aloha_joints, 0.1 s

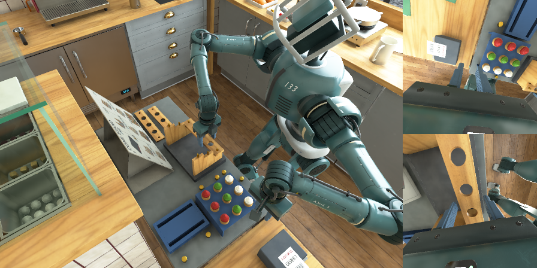R joints 99 17 -106 104 -85 75 -30, 395 -12 96, 0 1 -100, -91 -42 -1, 60. L joints 134 88 -118 122 100 -103 58, 328 390 217, 1 0 -100, 41 -91 0, 29. Torso joints 415. Base. Camera 574 653 966, -14 -62 -77, -97 24 -1
[2.344, 1.543, -2.053, 2.130, 1.742, -1.800, 1.020, 0.26, 1.721, 0.296, -1.848, 1.812, -1.486, 1.305, -0.522, 0.55, 0.415, 0.000, 0.000, 0.000]

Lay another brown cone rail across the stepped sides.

[2.344, 1.543, -2.053, 2.131, 1.742, -1.800, 1.020, 0.26, 1.762, 0.309, -1.810, 1.819, -1.438, 1.346, -0.533, 0.55, 0.415, 0.000, 0.000, 0.000]
